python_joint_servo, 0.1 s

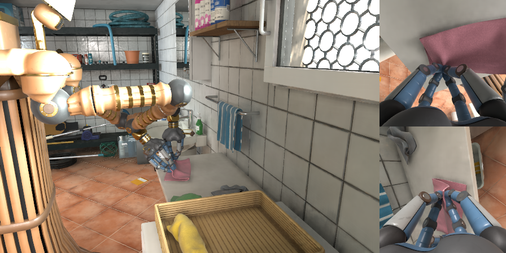R joints 1 95 -120 121 58 -100 12, 550 23 60, 59 -33 -74, -20 83 -52, 2, tips 0 -10 181, 13 3 180, 2 11 181, -10 -2 184. L joints 51 57 -82 113 61 -109 162, 614 203 45, 0 0 -100, 29 -96 0, 1, tips 0 8 178, 11 0 180, -1 -12 179, -10 -1 179. Torso joints 277. Base. Camera 253 -1242 611, 29 92 -25, 95 -30 -1
right.servo_j([0.026, 1.657, -2.091, 2.103, 1.014, -1.738, 0.211])
right.gripper.move(0.002)
right.move_thumb(0.000, -0.010, 0.181)
right.move_index(0.013, 0.003, 0.180)
right.move_middle(0.002, 0.011, 0.181)
right.move_ring(-0.010, -0.002, 0.184)
left.servo_j([0.883, 0.992, -1.426, 1.973, 1.064, -1.899, 2.829])
left.gripper.move(0.001)
left.move_thumb(0.000, 0.008, 0.178)
left.move_index(0.011, 0.000, 0.180)
left.move_middle(-0.001, -0.012, 0.179)
left.move_ring(-0.010, -0.001, 0.179)
torso.move(0.277)
base.move(0.000, 0.000, 0.000)

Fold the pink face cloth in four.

right.servo_j([0.008, 1.645, -2.105, 2.097, 1.001, -1.753, 0.229])
right.gripper.move(0.000)
right.move_thumb(0.000, 0.013, 0.167)
right.move_index(-0.018, 0.000, 0.160)
right.move_middle(0.000, -0.020, 0.160)
right.move_ring(0.026, 0.000, 0.161)
left.servo_j([0.885, 0.991, -1.430, 1.968, 1.061, -1.894, 2.815])
left.gripper.move(0.000)
left.move_thumb(0.000, -0.009, 0.167)
left.move_index(-0.018, 0.000, 0.160)
left.move_middle(0.000, 0.014, 0.160)
left.move_ring(0.018, 0.000, 0.160)
